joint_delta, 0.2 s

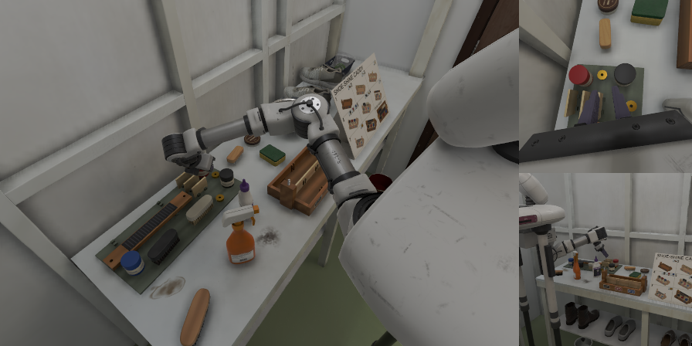R joints 33 105 -103 93 -106 93 119, 839 3 127, 29 -48 -83, -86 -50 -1, 24. Torso joints 683. Base. Camera 182 338 795, 53 -47 -70, -68 -73 -3

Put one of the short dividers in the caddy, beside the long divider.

R406479475381532550576500 B500500500
